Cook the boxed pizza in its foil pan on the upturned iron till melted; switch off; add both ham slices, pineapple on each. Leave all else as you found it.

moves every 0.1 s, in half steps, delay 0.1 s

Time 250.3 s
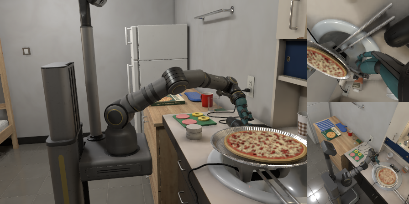C514 R593577490515492402519598495000t527565579i524593602m505534554e519540496

hold
hold
hold
hold
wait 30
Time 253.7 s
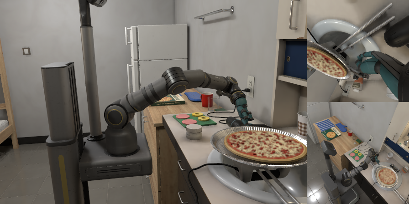C514 R593577490515492402519598495000t527565579i524593602m505534554e519540496

hold
hold
hold
hold
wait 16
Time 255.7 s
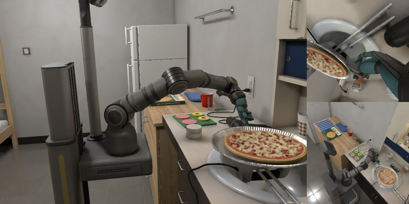C514 R593577490515492402519598495000t527565579i524593602m505534554e519540496

hold
hold
hold
hold
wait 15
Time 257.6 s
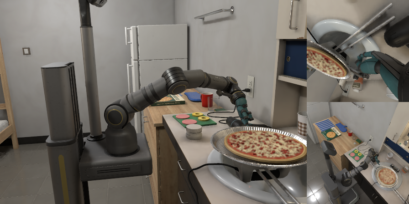C514 R593577490515492402519598495000t527565579i524593602m505534554e519540496

hold
hold
hold
hold
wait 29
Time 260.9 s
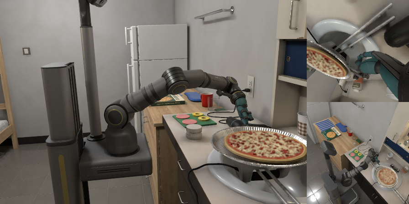C514 R593577490515492402519598495000t527565579i524593602m505534554e519540496

hold
hold
hold
hold
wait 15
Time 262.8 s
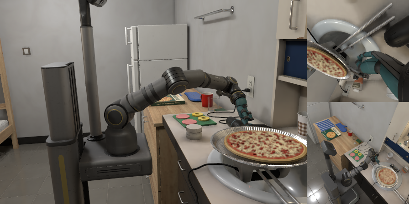C514 R593577490515492402519598495000t527565579i524593602m505534554e519540496

hold
hold
hold
hold
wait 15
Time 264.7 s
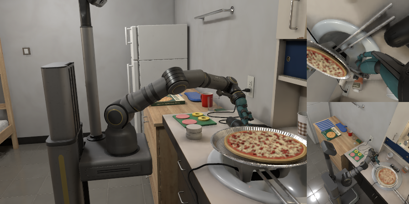C514 R593577490515492402519598495000t527565579i524593602m505534554e519540496

hold
hold
hold
hold
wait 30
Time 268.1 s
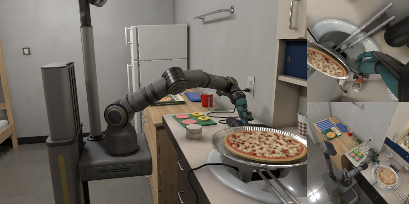C514 R593577490515492402519598495000t527565579i524593602m505534554e519540496

hold
hold
hold
hold
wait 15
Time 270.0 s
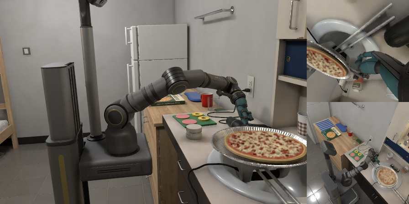C514 R593577490515492402519598495000t527565579i524593602m505534554e519540496

hold
hold
hold
hold
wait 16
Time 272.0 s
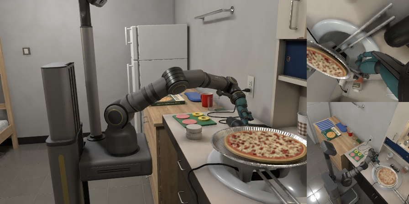C514 R593577490515492402519598495000t527565579i524593602m505534554e519540496

hold
hold
hold
hold
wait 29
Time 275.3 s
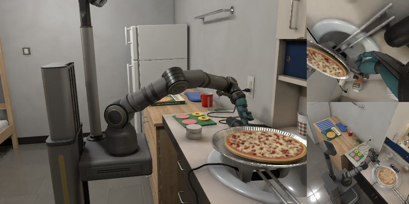C514 R593577490515492402519598495000t527565579i524593602m505534554e519540496

hold
hold
hold
hold
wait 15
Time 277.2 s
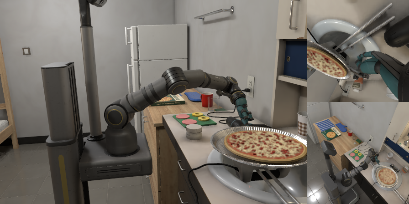C514 R593577490515492402519598495000t527565579i524593602m505534554e519540496

hold
hold
hold
hold
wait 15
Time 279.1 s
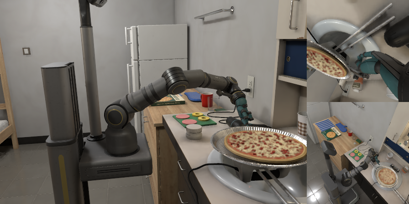C514 R593577490515492402519598495000t527565579i524593602m505534554e519540496

hold
hold
hold
hold
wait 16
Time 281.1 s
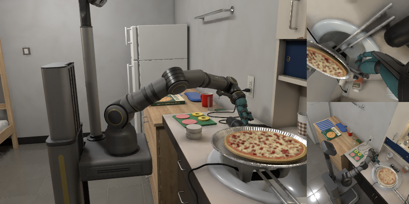C514 R593577490515492402519598495000t527565579i524593602m505534554e519540496

hold
hold
hold
hold
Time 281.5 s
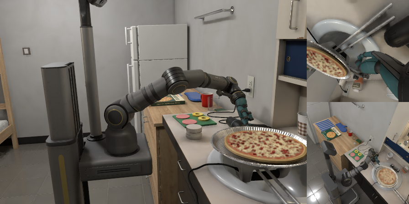C514 R593577490515492402519598495000t527565579i524593602m505534554e519540496

hold
hold
hold
hold
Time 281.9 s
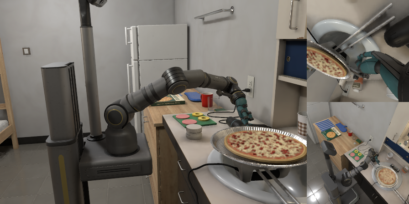C514 R593577490515492402519598495000t527565579i524593602m505534554e519540496

hold
hold
hold
hold
